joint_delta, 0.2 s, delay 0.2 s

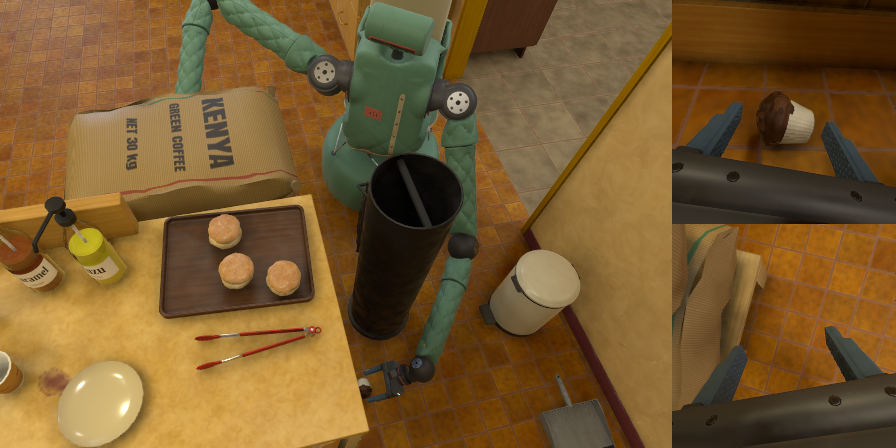R joints 51 116 -72 125 -110 50 59, 447 -744 321, 35 -24 -91, -57 -82 0, 85. L joints 41 19 -28 57 -97 60 -77, 1001 170 50, 35 -75 -56, -93 -34 -13, 86. Torso joints 24. Camera 1423 85 1744, -52 -10 -85, -25 97 4

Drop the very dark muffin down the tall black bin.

R500501499500500499500500 L510476494457500483475493
